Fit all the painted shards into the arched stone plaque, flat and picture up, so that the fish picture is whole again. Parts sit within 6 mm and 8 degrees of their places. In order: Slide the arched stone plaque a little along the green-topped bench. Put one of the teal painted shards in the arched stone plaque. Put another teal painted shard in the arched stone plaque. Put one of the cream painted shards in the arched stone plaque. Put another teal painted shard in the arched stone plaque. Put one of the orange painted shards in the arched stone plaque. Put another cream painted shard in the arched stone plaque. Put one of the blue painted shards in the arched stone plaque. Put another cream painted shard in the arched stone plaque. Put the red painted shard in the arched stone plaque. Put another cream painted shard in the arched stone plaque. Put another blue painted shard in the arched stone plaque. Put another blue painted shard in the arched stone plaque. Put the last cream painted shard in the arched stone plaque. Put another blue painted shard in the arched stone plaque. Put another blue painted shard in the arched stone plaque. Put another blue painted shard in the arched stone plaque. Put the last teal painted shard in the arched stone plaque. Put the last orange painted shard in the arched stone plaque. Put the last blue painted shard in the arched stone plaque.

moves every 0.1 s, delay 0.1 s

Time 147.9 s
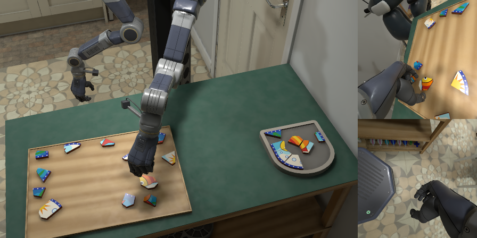C547 R386857627527583550461556427031t515523624i521570625m504570625r488570622l472573609e446762625 L469766451518598512556480580030t515484625i515422625m507456574r490460567l479461560e487742532

Le524500494
L500499501e525499494
Le524497494
Le524495493
Le524494493
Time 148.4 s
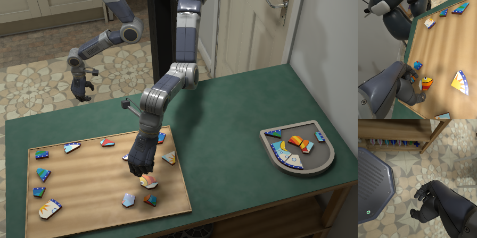C547 R386857627527583550461556427031t515523624i521570625m504570625r488570622l472573609e446762625 L469766451518598512556480580030t515484625i515422625m507456574r490460567l479461560e500742529

L500498501500501501500e521494494
L500497502499504501500e513496497
L501496505499509500500
L501496509498516500500
L502497511498522501500
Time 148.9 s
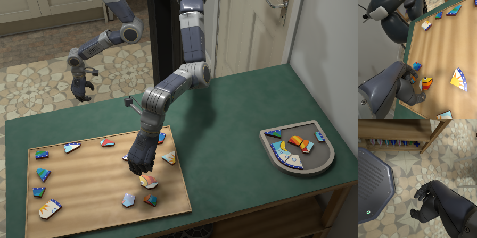C547 R386857627527583550461556427031t515523624i521570625m504570625r488570622l472573609e446762625 L469765452519598509564481575030t515484625i515422625m507456574r490460567l479461560e509740527

L503500513498526501500
L502501514497529501500
L503502514497530501500
L503503514498529502500
L503503513498529502500
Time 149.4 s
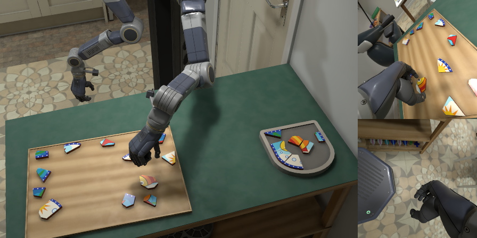C547 R386857627527583550461556427031t515523624i521570625m504570625r488570622l472573609e446762625 L471765458518598495593485534030t515484625i515422625m507456574r490460567l479461560e513743530

L503502513498530502500
L504502514499530503500
L504502514499529503500
L504503513499529503500
L504503513499530503500
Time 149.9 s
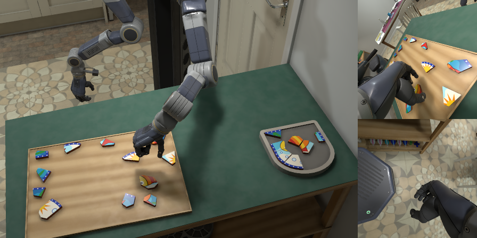C547 R386857627527583550461556427031t515523624i521570625m504570625r488570622l472573609e446762625 L472767464507599485598490480030t515484625i515422625m507456574r490460567l479461560e516742530

L504502513499531503500
L504502514500532503500
L504503514500532503500
L503503513500532503500
L503504513501533503500
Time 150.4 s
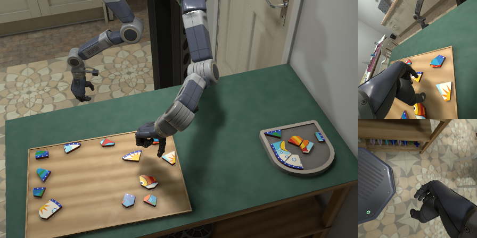C547 R386857627527583550461556427031t515523624i521570625m504570625r488570622l472573609e446762625 L474769471491598485570495429030t515484625i515422625m507456574r490460567l479461560e517738526

L503505513501533502500e502481488
L503506513501531502500e509476487
L504505511502526502500e509474488
L503504508502518502500e504480491
L502503505501511501500e500488494
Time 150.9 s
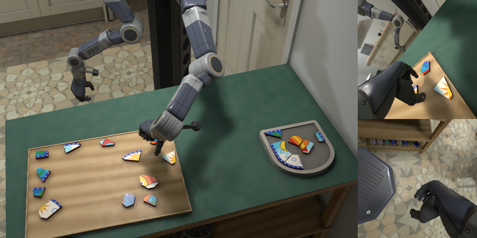C547 R386857627527583550461556427031t515523624i521570625m504570625r488570622l472573609e446762625 L475772477481598495523499403030t515484625i515422625m507456574r490460567l479461560e519727520

L500502503500506500500e499494497
hold
hold
hold
B502498500
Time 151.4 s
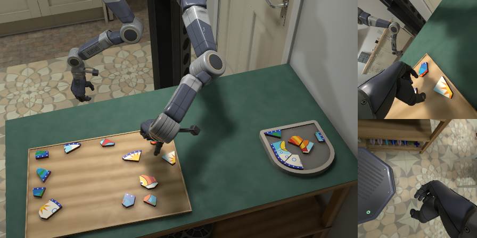C547 R386857627527583550461556427031t515523624i521570625m504570625r488570622l472573609e446762625 L475773478480598497515500401030t515484625i515422625m507456574r490460567l479461560e519724519

B509491499
B518480498
B526472498
B527471498
B521477498
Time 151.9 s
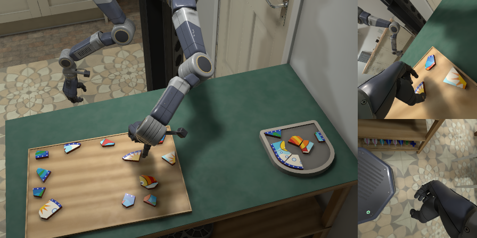C547 R374857625527583550460556428031t515523624i521570625m504570625r488570622l472573609e436762623 L463773475480598497515500401030t515484625i515422625m507456574r490460567l479461560e509724516

hold
hold
hold
L504499501500500501500
hold
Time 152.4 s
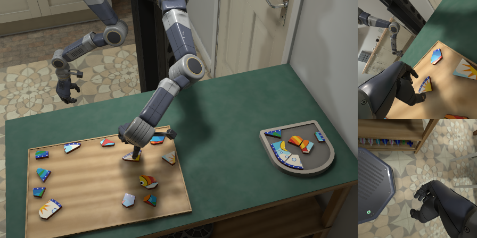C547 R370856624527583549460556428031t515523624i521570625m504570625r488570622l472573609e429762621 L459773474480598497515500401030t515484625i515422625m507456574r490460567l479461560e502725515

hold
hold
hold
hold
hold
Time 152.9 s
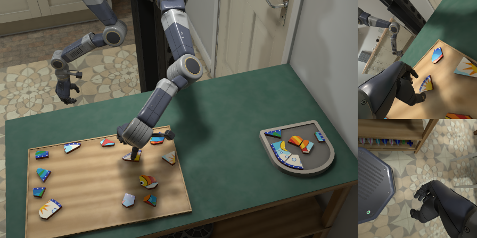C547 R369857624527583550460556428031t515523624i521570625m504570625r488570622l472573609e429762621 L457773474480598497514500401030t515484625i515422625m507456574r490460567l479461560e501724514

hold
hold
hold
hold
hold
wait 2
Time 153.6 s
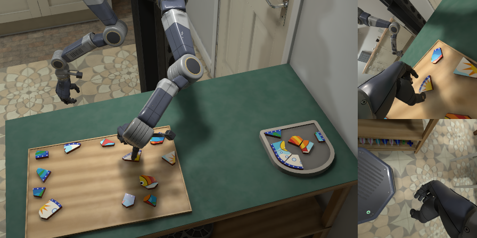C547 R369857624527583550460556428031t515523624i521570625m504570625r488570622l472573609e429762621 L457773474480598497514500401030t515484625i515422625m507456574r490460567l479461560e501724514

L499499502
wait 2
L500499501
hold
L499500501
L499502501
L499504501
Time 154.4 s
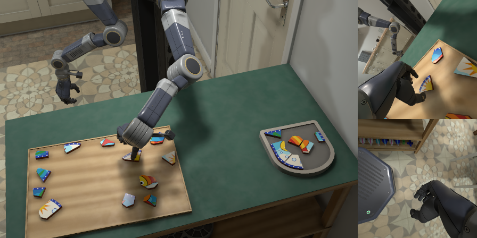C547 R369857624527583550460556428031t515523624i521570625m504570625r488570622l472573609e429762621 L457773474480598497515500401030t515484625i515422625m507456574r490460567l479461560e501724514

L498505501
L499506501
L500507501
L500509501
L500512502
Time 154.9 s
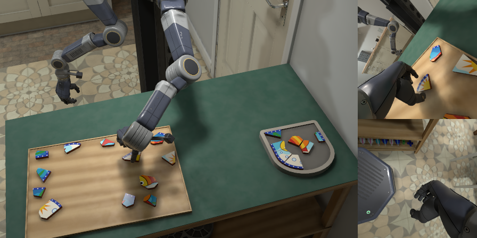C547 R369857624527583550460556428031t515523624i521570625m504570625r488570622l472573609e429762621 L456777473480598497515500401030t515484625i515422625m507456574r490460567l479461560e500725515

L500512502
L500508501
L500504501t500491500i500508500
Lt500497500i500502500r500500499
L500500501t501493499i501507499m500500499r500500498l500500498
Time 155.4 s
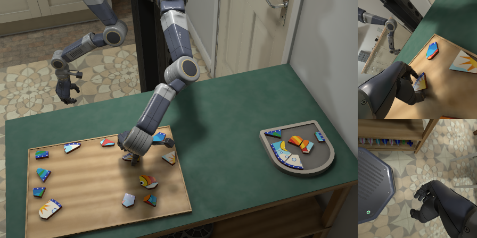C547 R369857624527583550460556428031t515523624i521570625m504570625r488570622l472573609e429762621 L456782473480598497514500401025t515481625i515426625m507456574r490460567l479461560e498727515

Lt501488498i501511498m500500497r500500497
Lt501487498i501512498r500500497l501500497
Lm500500497r500500497
L500500502t501489498i501509498m500500497r500500497l501499497
Li501510498m500500497r500500497
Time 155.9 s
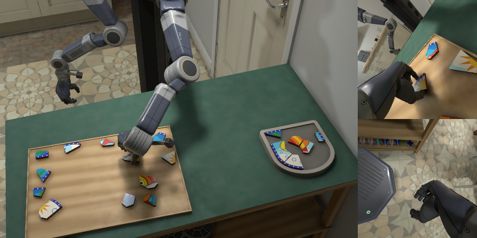C547 R369857624527583550460556428031t515523624i521570625m504570625r488570622l472573609e429762621 L456782473480598497514500401018t515476624i515431625m507456570r490460562l479461557e498727515

Lt501488498m500500497r500500497l500500498
L499497502m500500497r500500497l500500498
L499493502
L500487501m500500497r500499498l500499498
L500482501
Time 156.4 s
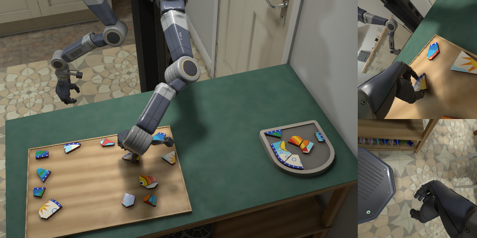C547 R369857624527583550460556428031t515523624i521570625m504570625r488570622l472573609e429762621 L456780474480598497515500401017t515476624i515430625m507456566r490460558l479460553e499727515

L503481501500498500500
L509483501500495500500t501490498m500499498r499499499l500499499
L519486501500489500500e524500505
L530491501500481500500e536505511
L541495501500474500500r500499499
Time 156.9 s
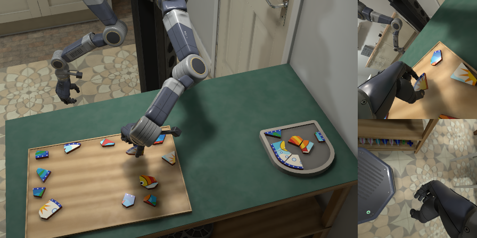C547 R369857624527583550460556428031t515523624i521570625m504570625r488570622l472573609e429762621 L462772473481598494527500404018t515476624i515430625m507455562r490459557l478458552e505726516

L547498500500470500500
L549499500500469500500
L549499500500469500500
L549499501500469500500
L549499500500468500500e526511530
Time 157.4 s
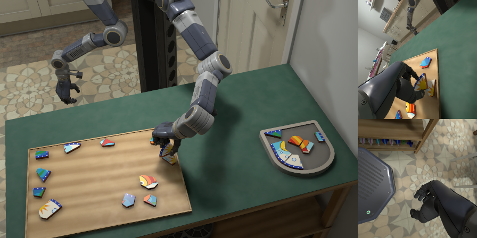C547 R369856624527583550460556428031t515523624i521570625m504570625r488570622l472573609e429762621 L488771472487598485574500433018t515476624i515430625m507455562r490458556l478458551e526734529

L550499500500468500500e523509530
L549499500500469500500e519509528
L549500500500469500500
L549499499500468499500
L549499500500468499500
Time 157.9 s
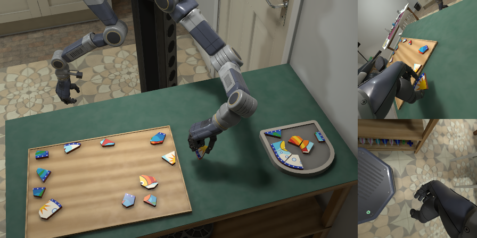C547 R369857624527583550460556428031t515523624i521570625m504570625r488570622l472573609e429762621 L516772472497598481599500487018t515476624i515430625m507455562r490458556l478458551e537740545

L549499500500469500500
L549499499500469500500
L548499499500468499500e507502518
L549498499500468499500
L549498499499469499500
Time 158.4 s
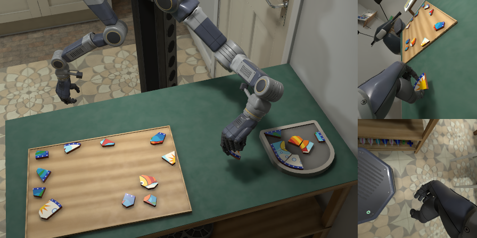C547 R369856624527583550460556428031t515523624i521570625m504570625r488570622l472573609e429762621 L543772471509598483589500546018t515476624i515430625m507455562r490458556l478458551e542743556

L549499499499469499500
L549499499500468500500t500489498r500499499
L549499499500468500500
L549498498500469499500e506495503
L550498498500469499500e507492501
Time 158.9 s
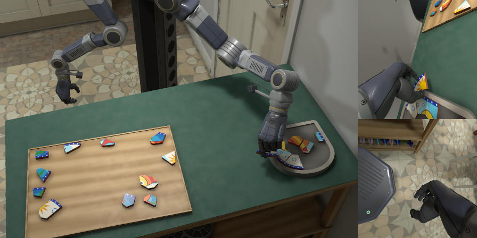C547 R369857624527583550460556428031t515523624i521570625m504570625r488570622l472573609e429762621 L571772470517598491547500588018t515476625i515430625m507455562r490457556l478458551e544743561

L550499498499468499500e506491497
L549499498499468499500
L549501498500468499500
L548501498500470499500
L545502498500472499500
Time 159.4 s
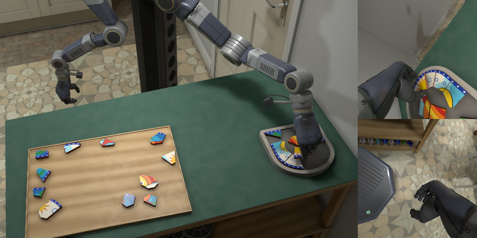C547 R369857624527583550460556428031t515523624i521570625m504570625r488570622l472573609e429762621 L599772469519598502489500599018t515476625i515430625m507455562r490457556l478458551e547737558

L536501498500476499500
L524501499500483499500
L513501500500491499500
L505500500
L501499501500499500500
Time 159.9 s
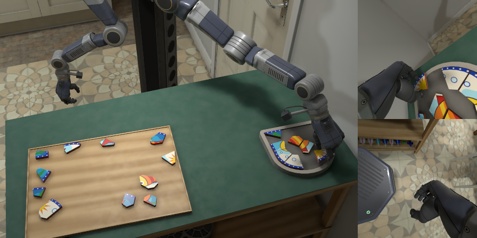C547 R369857624527583550460556428031t515523624i521570625m504570625r488570622l472573609e429762621 L613774468518598508458500591018t514476625i515430625m507455562r490457556l478458551e549729550

L500499501
hold
hold
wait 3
L498500501
L498501501
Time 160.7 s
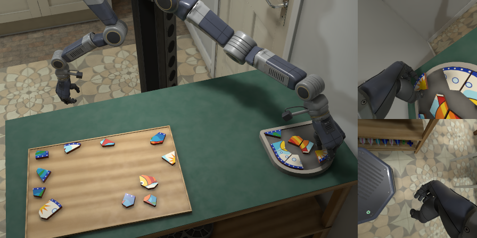C547 R369857624527583550460556428031t515523624i521570625m504570625r488570622l472573609e429762621 L614774468517598509458500591018t514476625i515430625m507455562r490457556l478458551e549728550

L498502501499501499500
L498503501
L498503502
L499503502
L500505502
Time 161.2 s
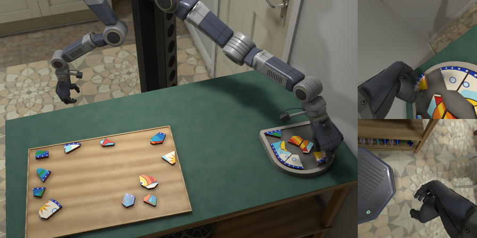C547 R369857624527583550460556428031t515523624i521570625m504570625r488570622l472573609e429762621 L613776468518598508459501591018t514476625i515430625m507455562r490457556l478458551e548730550

L500506501
L499504501
L499502501t500492498i501508498
Lt500497500i500503500
Lt500501500i500499500
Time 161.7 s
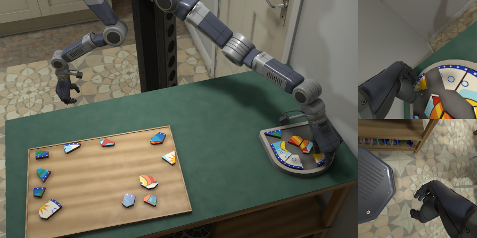C547 R369857624527583550460556428031t515523624i521570625m504570625r488570622l472573609e429762621 L613778468518598508458500591018t514476624i515430625m507455562r490457556l478458551e548731550

L499499501t500502500i500498500
Lt500503500i500497500
Lt500504500i500496500
hold
hold
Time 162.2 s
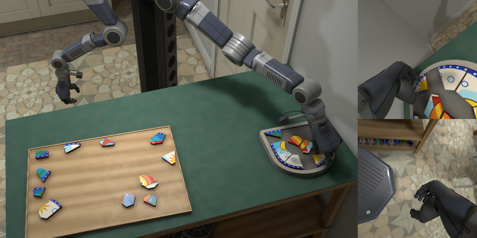C547 R369857624527583550460556428031t515523624i521570625m504570625r488570622l472573609e429762621 L613778468518598508458501591024t514480625i515426625m507455562r490457556l478458551e547731550

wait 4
L500496502
L500492502
L500489501t500501500i500501500m500501504r500502502l500501502
L498488501t501501500i501500500m500502507r500502506l500501503
L492488502500501500500i500499500m500502507r500501505
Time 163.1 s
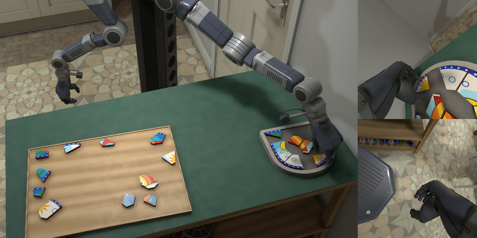C547 R369857624527583550460556428031t515523624i521570625m504570625r488570622l472573609e429762621 L613776468518598508459501591026t514481625i515425625m507456563r490458556l478459552e548730550

L484489504500503501500i500499500m500500506r500500503l501501505e502507511
L469491505500506501500m499499505r500500505
L455493507499509501500l501501504
L445497508499511502500r500501503
L440498509500512503500m500500501r500500502
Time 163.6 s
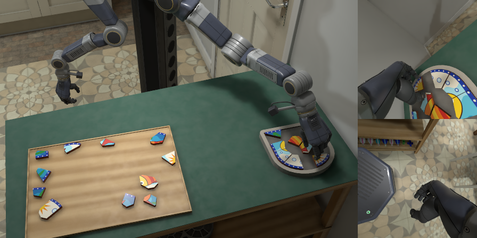C547 R369856624527583550460556428031t515523624i521570625m504570625r488570622l472573609e429763621 L600771469518598506466501594027t515482625i515424625m506457573r490459564l479460558e547738558

L437499509500512503500l500500501
L436500508500512502500e475527509
L437500509500512502500e469527503
L437499509500512503500e471523504
L437500509500512503500e477518506
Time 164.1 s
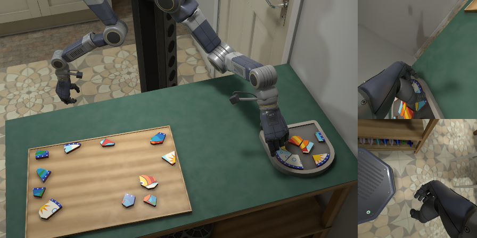C547 R369856624527583550460556428031t515523624i521570625m504570625r488570622l472573609e429762621 L566771473516599501488501599027t515482625i515424625m506457574r490460566l479461560e534753565

L437500508501513502500e481514506
L436500508501513502500e482512505
L437499508501512503500e483510505
L437499509501512503500e483509504
L437499509500513503500e484508502
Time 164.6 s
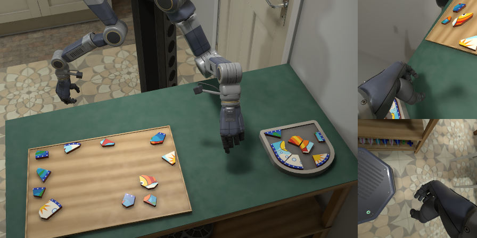C547 R369856624527583550460556428031t515523624i521570625m504570625r488570622l472573609e429762621 L532771477512599499511500599027t515482625i515424625m506457574r490460566l479461560e523761568

L437500509500513503500e486507501
L437499508501512502500
L437499508501512502500
L438499508501512502500
L438499508501512502500
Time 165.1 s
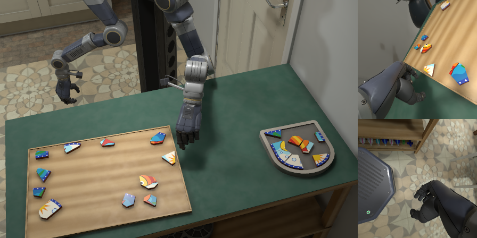C547 R369857624527583550460556428031t515523624i521570625m504570625r488570622l472573609e429762621 L498771481507600497534500594027t515482625i515424625m506457574r490460566l479461560e515764568

L438499509501512502500e495498488
L438500509501512503500e497497485
L438500508501512503500e496495481
L438501508501512502500e494494477
L438501508501512502500
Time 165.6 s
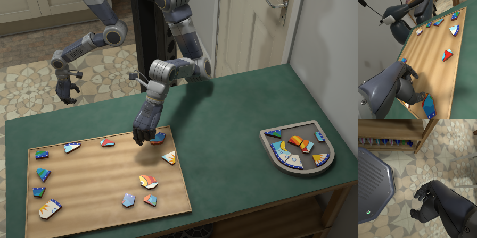C547 R369857624527583550460556428031t515523624i521570625m504570625r488570622l472573609e429762621 L463771485503600499554500584027t515482625i515424625m506457574r490460566l479461560e512763560

L441502507501512502500
L447502507501510502500
L461502506500507502500
L476502504500505501500
L489501502
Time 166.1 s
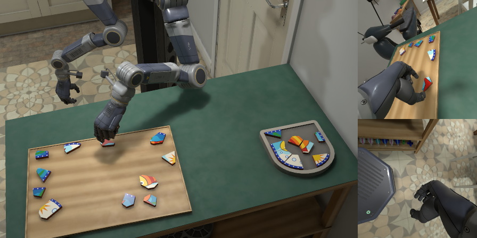C547 R369857624527583550460557428031t515523624i521570625m504570625r488570622l472573609e429762621 L434773489501600500569499572027t515482625i515424625m506457574r490460566l479461560e506759547

hold
L500499500
hold
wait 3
L501502502
L501504502
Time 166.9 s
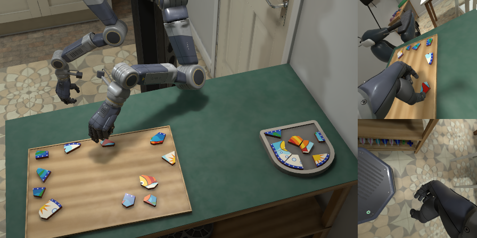C547 R369857624527583550460556428031t515523624i521570625m504570625r488570622l472573609e429762621 L431773489500600500571500571027t515482625i515424625m506457574r490460566l479461560e505759546

L500505502499501501500
L500505502
L500506502
L501507502
L500511501
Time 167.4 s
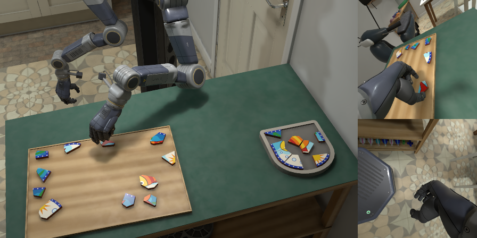C547 R369857624527583550460556428031t515523624i521570625m504570625r488570622l472573609e429762621 L431776490499600500571501570027t515482625i515424625m506457574r490460566l479461560e505760549

L500513501e502502505
L500511501
L501506500t500495500i500504500
L500503501t500488500i500512500
L500501501
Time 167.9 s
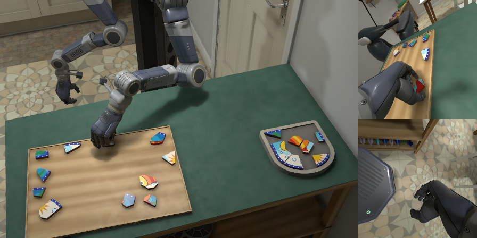C547 R369857624527583550460556428031t515523624i521570625m504570625r488570622l472573609e429762621 L431782490500600500571501570025t515481625i515425625m506457574r490460566l479461560e506762552

Lt500495499i500504499r500500499l500500499
Lt501491497i501506498m500500497r500500497l500500497
Lt501488496i501510497
L500500501t501489497i501510498m500500497r500500497l501500497
Lt500492498i501509498m500500497r500500497l501499498
